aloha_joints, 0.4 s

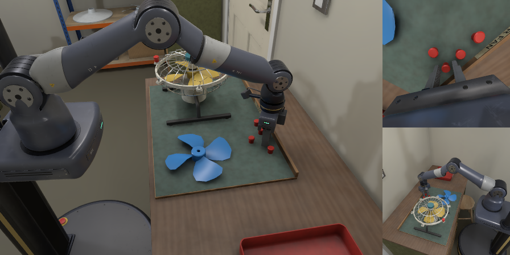R joints -4 74 40 0 66 27, 698 43 846, 0 0 -100, 40 92 0, 31. Torso joints 553. Base. Camera 474 -633 1465, -1 77 -64, 100 -2 -4
[-0.067, 1.299, 0.691, 0.000, 1.148, 0.477, 0.29, 0.553, 0.000, 0.000, 0.000]

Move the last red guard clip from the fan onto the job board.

[-0.076, 1.222, 0.740, 0.000, 1.175, 0.486, 0.29, 0.553, 0.000, 0.000, 0.000]
